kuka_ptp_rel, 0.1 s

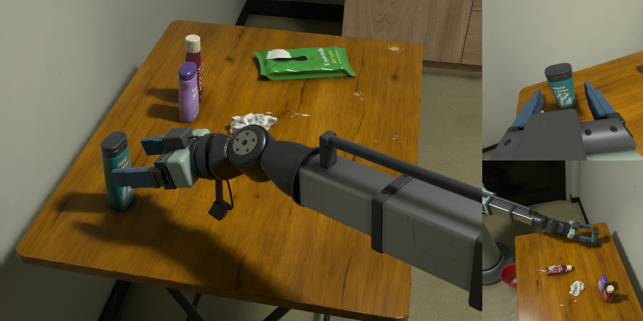R joints -12 83 116 104 53 -23 -58, 920 264 838, 79 50 -35, 54 -84 0, 80. Camera 64 638 1520, 67 -45 -59, -56 -83 0

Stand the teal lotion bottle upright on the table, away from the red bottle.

PTP_REL {A1 0.57, A2 0.95, A3 -8.4, A4 -8.4, A5 -0.90, A6 -1.03, A7 0.94}
